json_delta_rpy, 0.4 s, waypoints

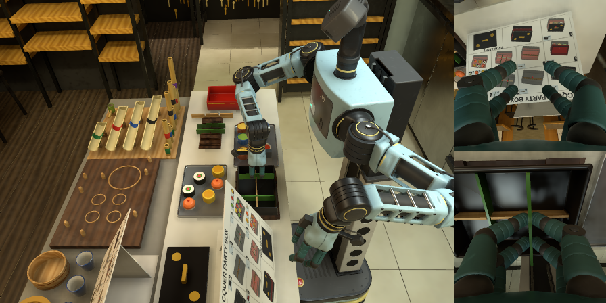R 321 -7 883, -1 -2 -100, -15 -99 2, 0, tips 18 -7 130, 19 7 131, -19 8 130, -19 -6 131. L 298 481 1121, 32 -12 -94, 35 94 0, 34, tips 19 25 131, 19 -25 131, -19 -25 131, -19 25 131. Base. Camera 490 948 1898, -5 -73 -68, -99 11 -5

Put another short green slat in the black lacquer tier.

{"right": {"position": {"x": 0.0, "y": 0.3, "z": -31.4}, "rotation": {"roll": -0.5, "pitch": 0.3, "yaw": -0.6}, "thumb": {"thumb_x": 0.1, "thumb_y": 14.6, "thumb_z": -7.7}, "index": {"index_x": 0.0, "index_y": -24.8, "index_z": -15.1}, "middle": {"middle_x": 0.0, "middle_y": -23.0, "middle_z": -14.1}, "ring": {"ring_x": 0.0, "ring_y": 23.9, "ring_z": -14.7}}, "left": {"position": {"x": 0.1, "y": 0.2, "z": -0.1}, "rotation": {"roll": 0.0, "pitch": 0.2, "yaw": -0.4}, "thumb": {"thumb_x": 0.0, "thumb_y": -0.2, "thumb_z": -0.2}, "index": {"index_x": 0.0, "index_y": 0.1, "index_z": 0.1}, "middle": {"middle_x": 0.0, "middle_y": 0.1, "middle_z": 0.1}, "ring": {"ring_x": 0.0, "ring_y": -0.1, "ring_z": 0.1}}, "base": {"forward": 0.7, "left": 0.0, "turn_left": 0.0}}
